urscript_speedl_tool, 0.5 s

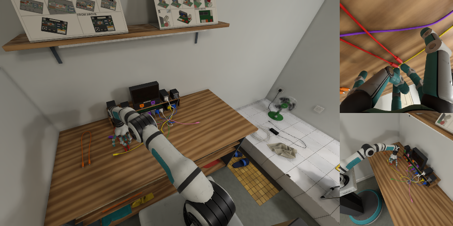R -318 822 567, 16 95 -27, 48 -32 -82, 27, tips 0 28 100, 85 -28 146, 11 15 146, -10 15 147, -86 -28 145. Base. Camera 865, 0 68 73, 100 0 0

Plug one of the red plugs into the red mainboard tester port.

speedl(in_tool([0.000, 0.000, 0.000, 0.00, 0.00, 0.00]), a=5)
rq_move(198)
set_thumb([0.000, 0.000, 0.000])
set_index([0.031, -0.009, -0.018])
set_middle([0.004, 0.005, 0.001])
set_ring([-0.006, 0.006, 0.000])
set_little([-0.032, -0.011, -0.019])
set_base([0.000, 0.000, 0.000])
